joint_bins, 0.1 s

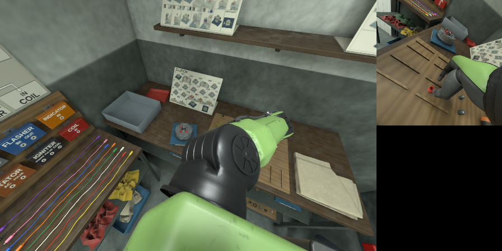R joints -55 52 34 60 51, -35 -608 59, 0 4 -100, 100 4 0, 15, tips 15 26 124, 15 67 126, 7 44 74, -10 40 66. Torso joints 904. Base. Head -66 52. Camera 80 -69 802, 25 -56 -79, -91 -41 0

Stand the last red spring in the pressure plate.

127 128 128 130 128 37 128 128 128 128 128 128 128 128 128 128 128 128 124 128 128 128 128 128
